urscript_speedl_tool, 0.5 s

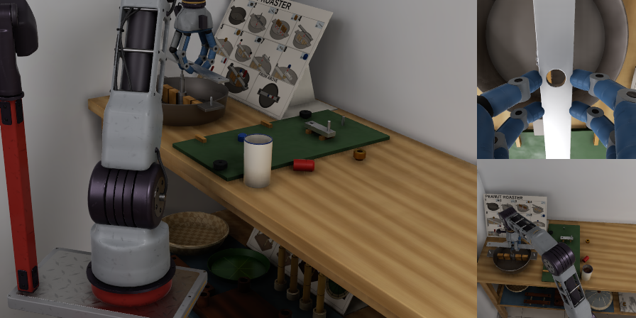R -102 524 1872, 0 100 2, 82 -1 57, 25, tips 18 -20 146, 18 21 146, -18 21 146, -18 -21 146. Camera 656, 1 38 92, 100 -2 0

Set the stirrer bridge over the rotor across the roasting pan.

speedl(in_tool([0.017, -0.032, 0.036, 0.00, 0.00, 0.00]), a=5)
rq_move(234)
set_thumb([0.000, 0.000, 0.000])
set_index([0.000, 0.000, 0.000])
set_middle([0.000, 0.000, 0.000])
set_ring([0.000, 0.000, 0.000])
